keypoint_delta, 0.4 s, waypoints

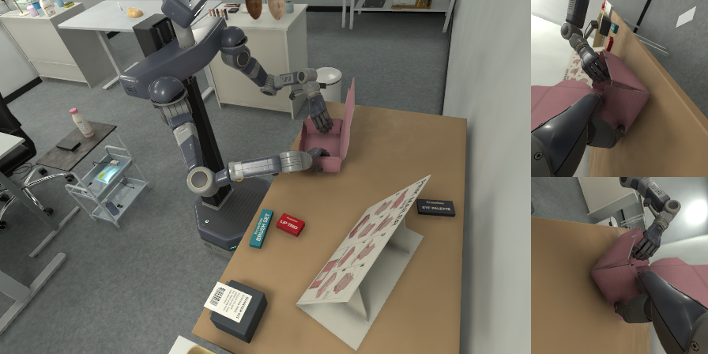R 98 885 857, 54 84 3, 11 -10 99, 10, tips 15 48 122, 21 74 125, 5 73 125, -13 71 121, -28 86 110. L 148 881 1109, 49 85 -22, 25 10 96, 13, tips 15 -48 121, 22 -76 125, 4 -75 124, -12 -73 121, -28 -75 109. Base. Camera 1694, -10 72 69, 99 13 0

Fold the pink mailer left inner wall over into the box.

R500501493500498510498500490t504517491i499483496m500491498r500494498l500500500 L502500507498498488505500513t505486494i499518495m500509498r500506498l501503500 B500500500
